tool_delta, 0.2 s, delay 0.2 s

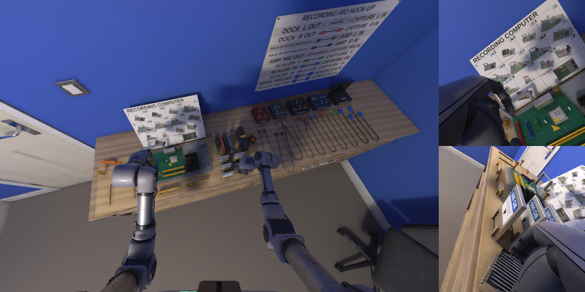R 150 888 239, 0 100 0, -98 0 21, 50, tips 15 15 124, 23 79 125, 5 80 125, -11 40 59, -27 38 54. L -330 680 213, 0 100 0, 34 0 -94, 22, tips 16 -21 108, 23 -72 110, 5 -43 74, -11 -41 66, -27 -37 60. Base. Head 0 66. Camera 926, 0 91 41, 100 0 0

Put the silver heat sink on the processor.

R499500456500500500485t504536490i498481496m500482495r500502496l500502497 L500500500500500500501t500501500i500500500m500500500r500500499l500500499 B500500500
